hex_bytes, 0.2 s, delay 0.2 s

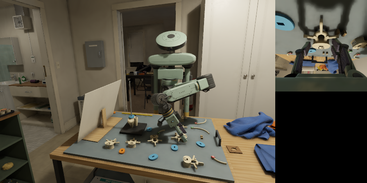R 232 455 784, 53 85 -5, 10 0 100, 65. Base. Camera 1355, -1 24 97, 100 4 0

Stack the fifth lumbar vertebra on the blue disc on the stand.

800800800800800800A4C800800800
